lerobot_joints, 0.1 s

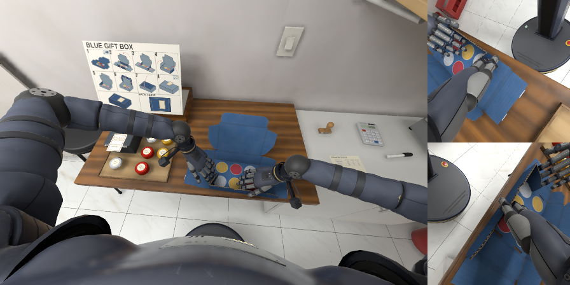R joints 45 54 -86 116 57 -54 -30, 350 -178 881, 9 -30 -95, -2 95 -30, 30, tips 56 104 74, 27 144 97, 5 154 101, -18 145 97, -40 122 85. L joints 77 38 -115 107 80 -52 -42, 389 139 913, 14 35 -92, 35 85 38, 28, tips 55 -104 75, 27 -143 97, 5 -151 105, -18 -145 97, -40 -124 84. Torso joints 847. Base. Head 7 57. Camera 118 10 1545, 54 6 -84, 11 -99 0
{"right_j1.pos": 44.8, "right_j2.pos": 54.4, "right_j3.pos": -85.7, "right_j4.pos": 115.7, "right_j5.pos": 56.9, "right_j6.pos": -53.5, "right_j7.pos": -29.8, "right_grip.pos": 31, "right_thumb_x.pos": 55.5, "right_thumb_y.pos": 104.1, "right_thumb_z.pos": 73.6, "right_index_x.pos": 26.8, "right_index_y.pos": 143.6, "right_index_z.pos": 96.6, "right_middle_x.pos": 4.9, "right_middle_y.pos": 154.0, "right_middle_z.pos": 100.8, "right_ring_x.pos": -17.7, "right_ring_y.pos": 144.7, "right_ring_z.pos": 97.5, "right_little_x.pos": -39.6, "right_little_y.pos": 122.4, "right_little_z.pos": 85.1, "left_j1.pos": 77.2, "left_j2.pos": 38.0, "left_j3.pos": -114.6, "left_j4.pos": 107.4, "left_j5.pos": 79.8, "left_j6.pos": -51.8, "left_j7.pos": -41.6, "left_grip.pos": 29, "left_thumb_x.pos": 54.9, "left_thumb_y.pos": -103.9, "left_thumb_z.pos": 74.5, "left_index_x.pos": 26.8, "left_index_y.pos": -143.4, "left_index_z.pos": 96.7, "left_middle_x.pos": 4.8, "left_middle_y.pos": -150.9, "left_middle_z.pos": 104.5, "left_ring_x.pos": -18.3, "left_ring_y.pos": -145.3, "left_ring_z.pos": 97.5, "left_little_x.pos": -40.2, "left_little_y.pos": -124.2, "left_little_z.pos": 83.8, "t1.pos": 847.4, "forward.pos": 0.0, "left.pos": 0.0, "turn_left.pos": 0.0, "pan.pos": 6.6, "tilt.pos": 57.1}

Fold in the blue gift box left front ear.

{"right_j1.pos": 45.2, "right_j2.pos": 53.1, "right_j3.pos": -86.6, "right_j4.pos": 114.6, "right_j5.pos": 55.4, "right_j6.pos": -56.9, "right_j7.pos": -28.7, "right_grip.pos": 15, "right_thumb_x.pos": 51.4, "right_thumb_y.pos": 105.1, "right_thumb_z.pos": 73.7, "right_index_x.pos": 26.9, "right_index_y.pos": 144.1, "right_index_z.pos": 96.0, "right_middle_x.pos": 11.0, "right_middle_y.pos": 130.7, "right_middle_z.pos": 121.1, "right_ring_x.pos": -17.7, "right_ring_y.pos": 144.7, "right_ring_z.pos": 97.5, "right_little_x.pos": -39.5, "right_little_y.pos": 122.4, "right_little_z.pos": 85.1, "left_j1.pos": 77.2, "left_j2.pos": 33.9, "left_j3.pos": -114.1, "left_j4.pos": 105.2, "left_j5.pos": 82.0, "left_j6.pos": -53.4, "left_j7.pos": -47.7, "left_grip.pos": 30, "left_thumb_x.pos": 55.6, "left_thumb_y.pos": -103.2, "left_thumb_z.pos": 75.3, "left_index_x.pos": 26.9, "left_index_y.pos": -143.8, "left_index_z.pos": 96.6, "left_middle_x.pos": 3.7, "left_middle_y.pos": -153.7, "left_middle_z.pos": 101.3, "left_ring_x.pos": -17.8, "left_ring_y.pos": -146.3, "left_ring_z.pos": 95.9, "left_little_x.pos": -40.2, "left_little_y.pos": -124.4, "left_little_z.pos": 83.8, "t1.pos": 846.8, "forward.pos": 0.0, "left.pos": 0.0, "turn_left.pos": 0.0, "pan.pos": 6.5, "tilt.pos": 57.0}
